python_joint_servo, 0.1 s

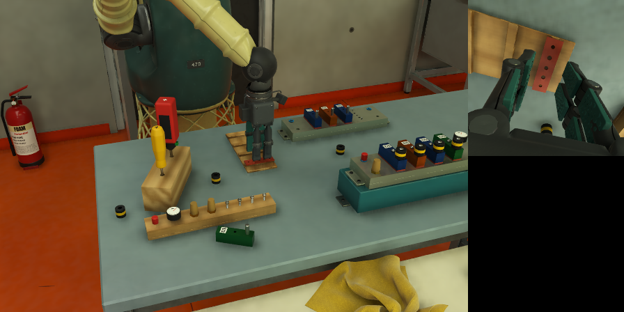R joints 135 6 38 104 138 48 -32, 687 49 53, 0 0 -100, 100 -2 0, 38. Torso joints 555. Base. Camera 1681 -320 677, -82 25 -52, 30 95 -2
arm.servo_j([2.351, 0.097, 0.662, 1.814, 2.416, 0.830, -0.564])
arm.gripper.move(0.038)
torso.move(0.555)
base.move(0.000, 0.000, 0.000)

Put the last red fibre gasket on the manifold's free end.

arm.servo_j([2.332, 0.088, 0.653, 1.816, 2.401, 0.807, -0.553])
